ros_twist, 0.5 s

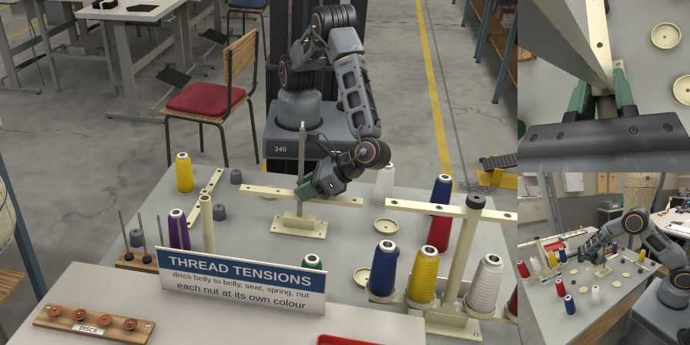R 514 35 901, -8 -78 -62, -99 11 -1, 26. Camera 1496 58 1566, -84 -11 -53, -12 99 -2

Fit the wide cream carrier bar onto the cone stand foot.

twist: {linear: {x: 0.001, y: 0.001, z: -0.099}, angular: {x: 0.00, y: 0.00, z: 0.00}}
gripper: {position: 0.041}
